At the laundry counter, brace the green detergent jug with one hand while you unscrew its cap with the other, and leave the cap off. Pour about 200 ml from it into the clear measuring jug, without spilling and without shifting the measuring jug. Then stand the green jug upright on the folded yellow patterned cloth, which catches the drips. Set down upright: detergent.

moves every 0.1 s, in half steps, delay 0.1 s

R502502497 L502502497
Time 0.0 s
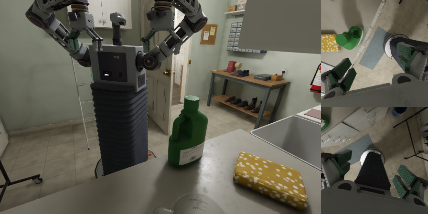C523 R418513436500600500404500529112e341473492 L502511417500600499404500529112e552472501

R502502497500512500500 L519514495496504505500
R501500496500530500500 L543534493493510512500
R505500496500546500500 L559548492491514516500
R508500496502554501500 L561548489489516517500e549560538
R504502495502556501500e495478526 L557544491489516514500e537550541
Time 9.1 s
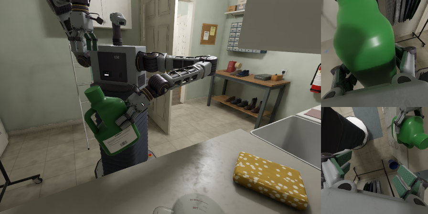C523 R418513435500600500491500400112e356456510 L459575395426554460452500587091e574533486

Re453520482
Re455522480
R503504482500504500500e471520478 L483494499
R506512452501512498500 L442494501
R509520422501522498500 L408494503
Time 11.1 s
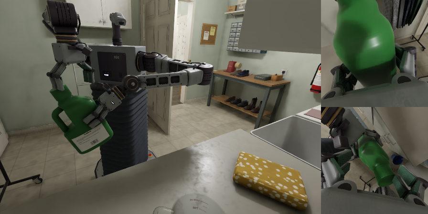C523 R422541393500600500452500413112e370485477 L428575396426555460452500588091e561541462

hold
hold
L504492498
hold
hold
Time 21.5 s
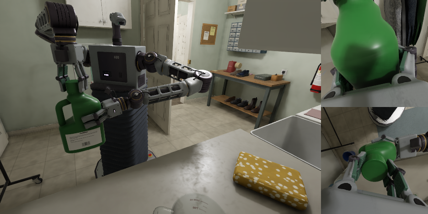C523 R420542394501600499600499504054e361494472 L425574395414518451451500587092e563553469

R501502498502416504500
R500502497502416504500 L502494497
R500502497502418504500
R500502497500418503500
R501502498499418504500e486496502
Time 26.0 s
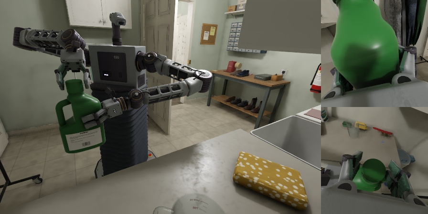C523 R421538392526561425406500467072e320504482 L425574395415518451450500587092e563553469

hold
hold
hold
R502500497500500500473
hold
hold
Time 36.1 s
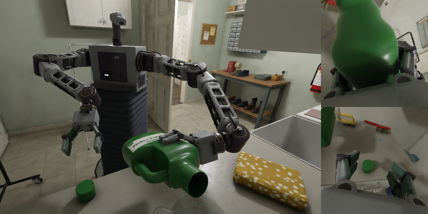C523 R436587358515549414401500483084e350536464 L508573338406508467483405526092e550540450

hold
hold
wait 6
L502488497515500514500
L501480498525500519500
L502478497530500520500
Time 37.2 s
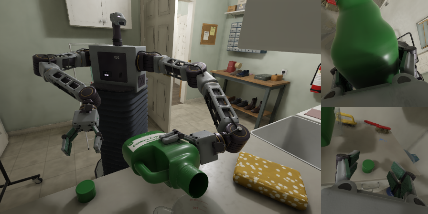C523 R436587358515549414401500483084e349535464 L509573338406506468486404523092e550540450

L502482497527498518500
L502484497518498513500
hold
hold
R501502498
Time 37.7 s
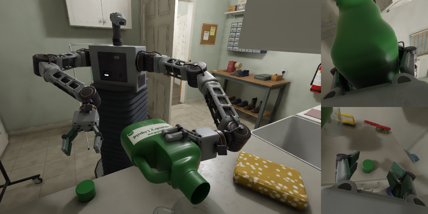C523 R436587359515549414401500483084e349535464 L509569338405502468496400505092e550540450

L501498496
hold
hold
hold
hold
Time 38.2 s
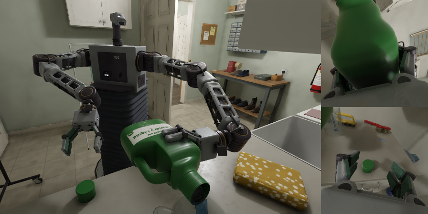C523 R436587359515549414401500483084e349535464 L509569338405502468496400505092e550540450

hold
hold
hold
hold
hold
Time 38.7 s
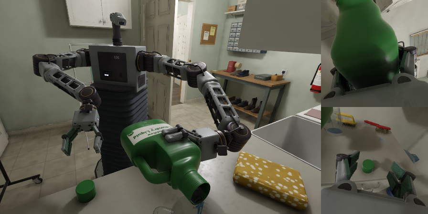C523 R436587359515549414401500483084e349535464 L509569338405502468496400505092e550540450

hold
hold
hold
L502492497507500508500
L502486497510500510500
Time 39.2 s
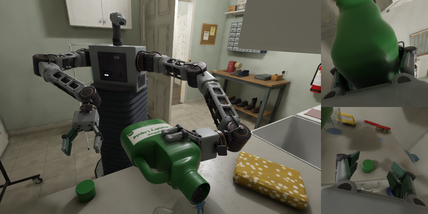C523 R436587359515549414401500483084e349535464 L509569338405502468496400505092e550540450

hold
hold
hold
hold
hold
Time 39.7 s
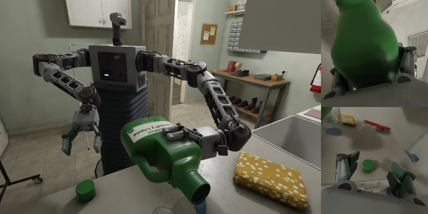C523 R436587359515549414401500483084e349535464 L509567338405500468499400501092e550540450

L501496496
hold
hold
L502498497502500504500
hold
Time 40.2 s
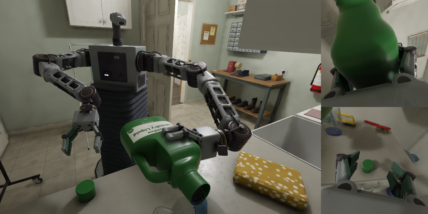C523 R436587359515549414401500483084e349535464 L509567337405500468499400502092e550540450

hold
hold
hold
hold
hold
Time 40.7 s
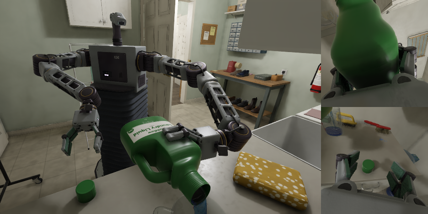C523 R436587359515549414401500483084e349535464 L509567337405500468499400501092e550540449

hold
hold
hold
hold
hold
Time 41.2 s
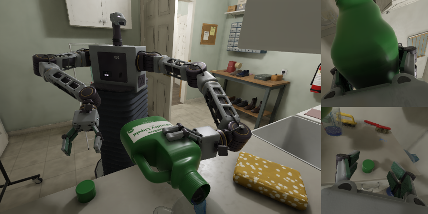C523 R436587359515549414401500483084e349535464 L509567337405500468499400501092e550540449

hold
hold
hold
hold
L502498497
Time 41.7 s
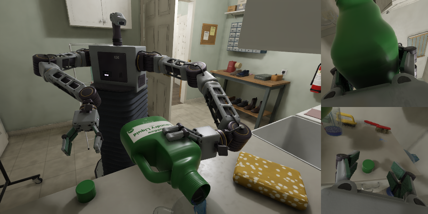C523 R436587359515549414401500483084e349535464 L509567337405500468499400501092e550540449

hold
hold
hold
hold
hold
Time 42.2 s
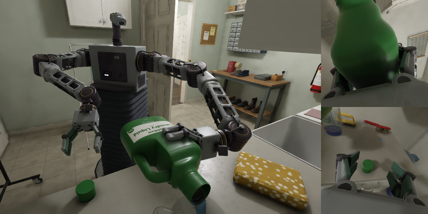C523 R436587359515549414401500483084e349535464 L509567337405500468499400501092e550540449

L502502497497500500500
L502510497485500493500
L501518498474502488500
L501518498470502487500
L500514500471500488500
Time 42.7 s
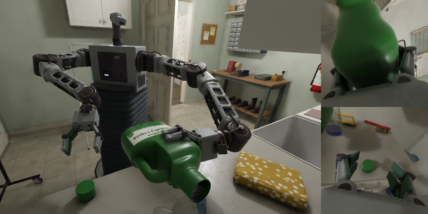C523 R436587359515549414401500483084e349535464 L509570338405503468492401513092e550540449

L499510502471500488500
L499506504472500487500
L499502504474500488500
L514498505474498488500
L542496511478494486500
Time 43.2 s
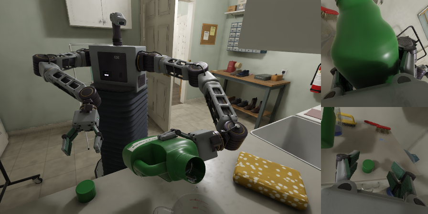C523 R436587359515549414401500483084e349535464 L508573339407509465476413543092e553540453

L572492517482488484500
L591488522485484483500
L599486522487482485500
L601484522487480485500
R500502497 L600486521487480485500
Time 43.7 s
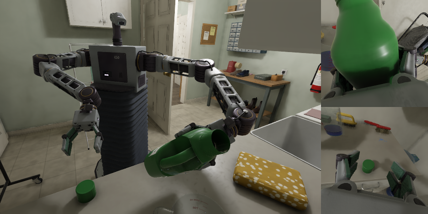C523 R436587359515549414401500483084e349536464 L527571344415519451453431555092e564537467

L600486521485480486500
L599488522487482485500
L600486521485480483500
L600484521484480485500
L600486523485480483500e517506563
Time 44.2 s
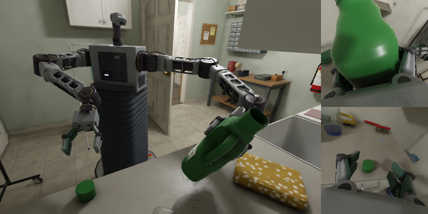C523 R435587359515549414401500483084e349536464 L554568350431525432430452553092e573536484

L601486522483480482500e515510559
L600486521482480484500e512510560
L599486522483480482500
L600486523485480481500
L599484522483480482500
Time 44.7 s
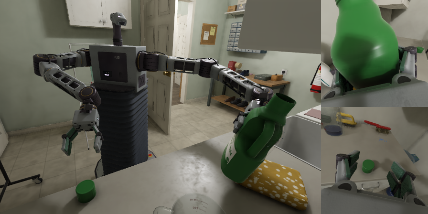C523 R436587359515549414401500483084e349536464 L582565357451525416413476543092e576537497

L600486521483480482500
L591498519485484483500
L566522515488488489500e501522526
L537542508492492494500e501528516
L513542500e500516510
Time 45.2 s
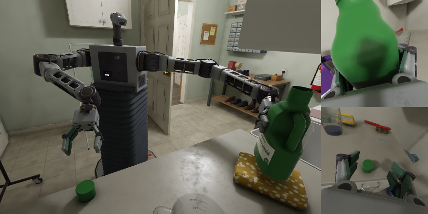C523 R436587359515549414401500483084e349536464 L606565364470519407405497530092e577540503

L502532497e500506507
L498528499e500506510
L500516497e501504508
L501510498e502504511
L501502498498500499500e503504512
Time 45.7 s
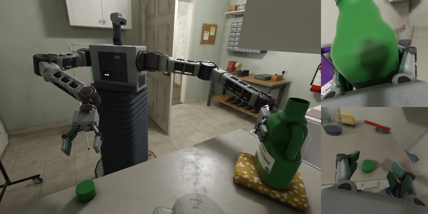C523 R435587359515549414401500483084e349535464 L608574364472518406404498528092e577543502

L502502497e502502514
Le501500516
hold
hold
hold
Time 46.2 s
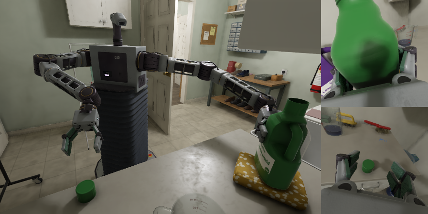C523 R435587359515549414401500483084e349536464 L607574364472518406404498529092e577543502

hold
hold
hold
hold
hold
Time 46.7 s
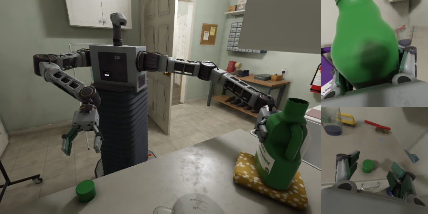C523 R435587359515549414401500483084e349536464 L607574364472518406404498529092e577543502

hold
hold
hold
L502504497498500499500
L502506497497498498500
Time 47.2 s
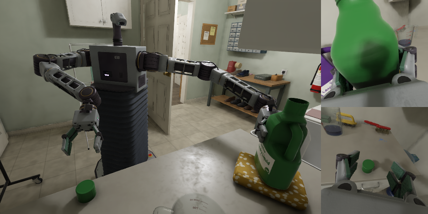C523 R435587359515549414401500483084e349536464 L607574364472518406404498529092e577543502

L502508497498498496500
L502510494
L502500497500500503500
L504500495500500500500
hold
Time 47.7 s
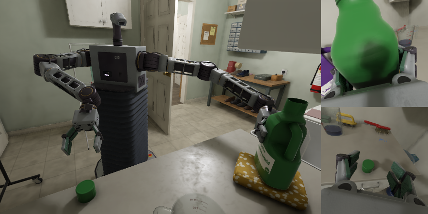C523 R435587359515549414401500483084e349536464 L608574364472517405404499528092e577543502

hold
hold
L501500496
hold
hold
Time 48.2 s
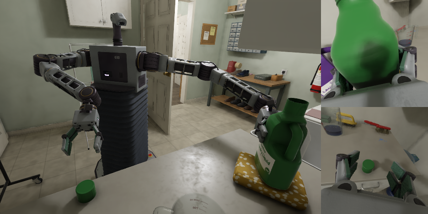C523 R436587359515549414401500483084e349536464 L608574364472517406404499528092e577543502

hold
hold
hold
hold
hold
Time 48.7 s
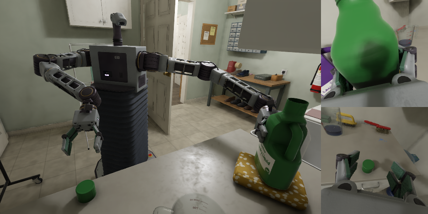C523 R436587359515549414401500483084e349536464 L608574364472517406404499528092e577543502

hold
hold
hold
L501506496496500495520
hold
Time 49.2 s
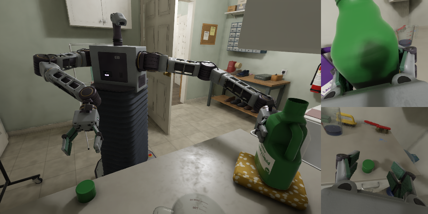C523 R436587359515549414401500483084e349536464 L608574364472517406404499528092e577543502

hold
hold
hold
hold
hold
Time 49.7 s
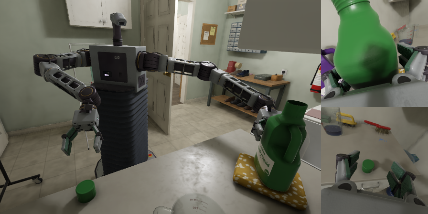C523 R435587359515549414401500483084e349536464 L607574364473516405404502528112e577543502

hold
L508504513
L517498543
L526494572
L529490587
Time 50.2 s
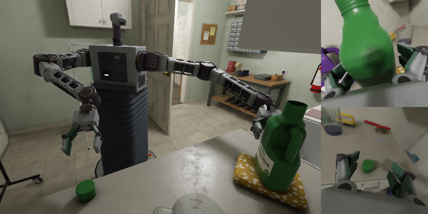C523 R435587359515549414401500483084e349536464 L609573368473516405404502528112e577544507

L529482587e498500589
L525466582e493492588
L522454567e492482577
L517448551e492478560
L509460527e495486536
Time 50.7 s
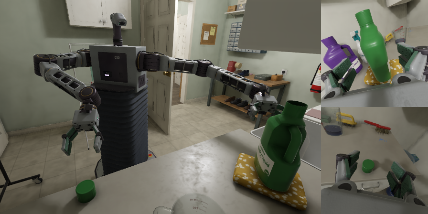C523 R435587359515549414401500483084e349536464 L615565392473517405404502527112e577542527

L506482509
hold
hold
hold
hold
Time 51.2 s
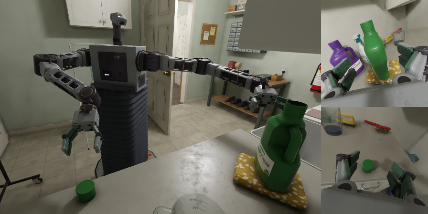C523 R436587359515549414401500483084e350536464 L616559396473517405404502528112e576540530

hold
hold
hold
hold
hold
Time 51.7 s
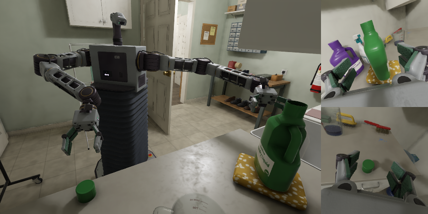C523 R435587359515549414401500483084e350536464 L616559396473516405404502528112e576540530

hold
hold
hold
hold
hold
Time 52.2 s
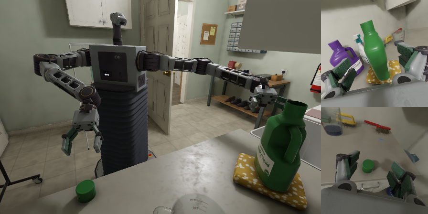C523 R435587359515549414401500483084e350536464 L616559396473516405404502528112e576540530

hold
hold
hold
hold
hold
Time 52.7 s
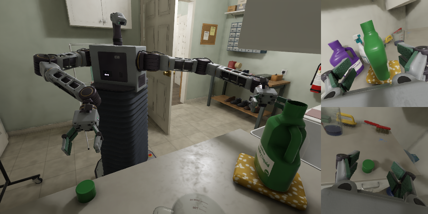C523 R435587359515549414401500483084e350536464 L616559396473516405404502528112e576540530

done
